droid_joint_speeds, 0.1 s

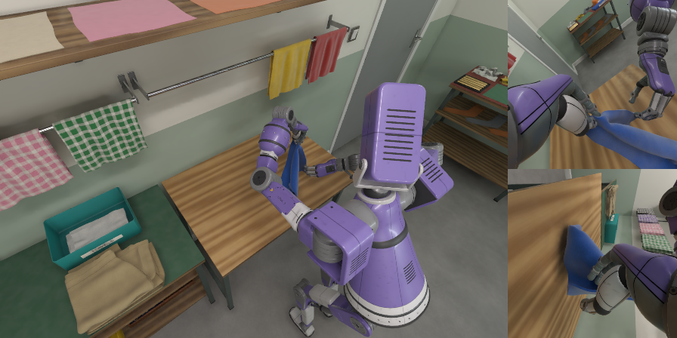R joints 45 76 -52 134 20 -19 -24, 440 -169 114, 82 1 -57, 0 100 0, 36, tips 15 21 124, 21 72 126, 4 72 125, -13 73 122. L joints 100 2 -54 70 80 -84 -31, 526 -126 250, 1 0 -100, 0 100 0, 0, tips 12 -44 122, 22 -55 126, 3 -56 126, -13 -48 122. Torso joints 435. Base. Camera -60 556 1052, 53 -39 -75, -57 -82 2

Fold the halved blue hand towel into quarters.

[0.23, -0.20, -0.22, -0.30, 0.22, 0.08, -0.28, 0.62, 0.000, 0.000, 0.000, 0.000, 0.000, 0.000, 0.000, 0.000, 0.000, 0.000, 0.000, 0.000, 0.00, 0.00, 0.00, 0.00, 0.00, 0.00, 0.00, 1.00, 0.000, 0.000, 0.000, 0.000, 0.000, 0.000, 0.000, 0.000, 0.000, 0.000, 0.000, 0.000, 0.000, 0.000, 0.000, 0.00]
